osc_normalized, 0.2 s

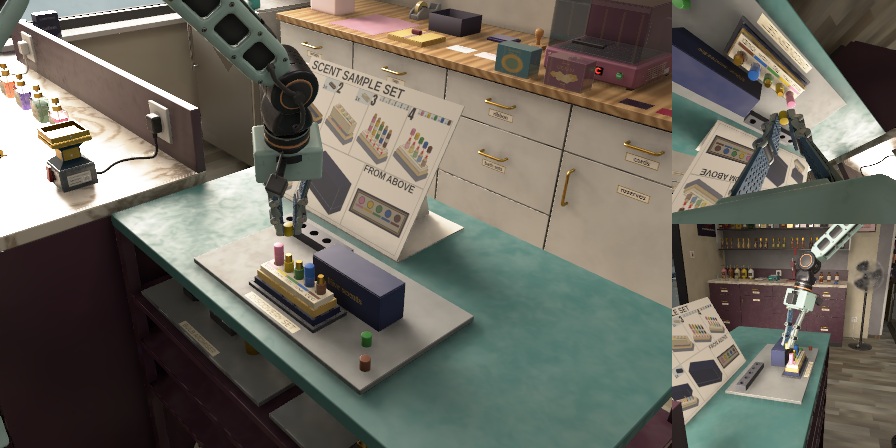R 568 85 133, 17 29 -94, -88 47 -1, 15. Camera 90 -673 645, 52 69 -50, 80 -60 1

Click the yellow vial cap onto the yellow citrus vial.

[-0.053, -0.086, -0.042, -0.004, 0.011, 0.184, 0.90]
